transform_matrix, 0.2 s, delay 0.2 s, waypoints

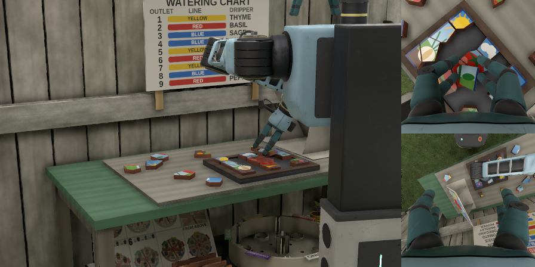R 442 -38 504, 0 0 -100, 0 100 0, 112, tips 19 -66 131, 19 66 131, -19 66 131, -19 -66 131. L 463 116 83, 19 51 -84, 93 -36 -1, 31, tips 19 23 131, 19 -23 131, -19 -26 132, -19 26 131. Base. Camera -1264 549 545, 96 -13 -23, -14 -99 -1
right matrix: -1.000 0.000 -0.002 0.442 0.000 1.000 -0.002 -0.038 0.002 -0.002 -1.000 0.504; gripper: 0.112; thumb: 0.019 -0.066 0.131; index: 0.019 0.066 0.131; middle: -0.019 0.066 0.131; ring: -0.019 -0.066 0.131
left matrix: 0.302 0.934 0.193 0.463 0.779 -0.358 0.515 0.116 0.549 -0.005 -0.836 0.083; gripper: 0.031; thumb: 0.019 0.023 0.131; index: 0.019 -0.023 0.131; middle: -0.019 -0.026 0.132; ring: -0.019 0.026 0.131
base: 0.000 0.000 0.000

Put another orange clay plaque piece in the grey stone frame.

right matrix: -1.000 0.001 0.000 0.442 0.001 1.000 -0.001 -0.038 0.000 -0.001 -1.000 0.504
left matrix: 0.707 0.536 0.461 0.481 0.449 -0.844 0.293 0.028 0.546 -0.001 -0.838 0.078; index: 0.019 -0.024 0.131; middle: -0.019 -0.012 0.127; ring: -0.019 0.012 0.128
